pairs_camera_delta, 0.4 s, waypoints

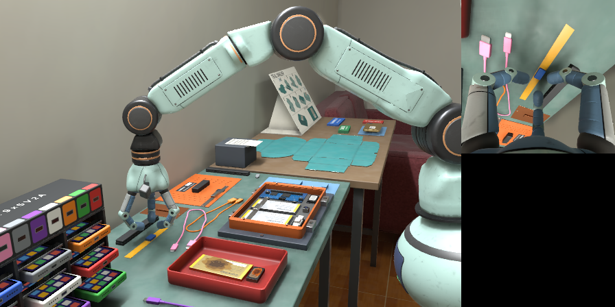R -176 162 983, 2 96 27, -92 -8 38, 32, tips 0 -24 133, 21 12 133, -20 12 133. Base. Camera 445, -3 -96 -26

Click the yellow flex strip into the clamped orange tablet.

position x=-1 y=+28 z=+7 rotation rx=-0.1 ry=-0.9 rz=+0.1 grip=+1 thumb thumb_x=+0 thumb_y=+0 thumb_z=+0 index index_x=+0 index_y=+0 index_z=+0 middle middle_x=+0 middle_y=+0 middle_z=+0
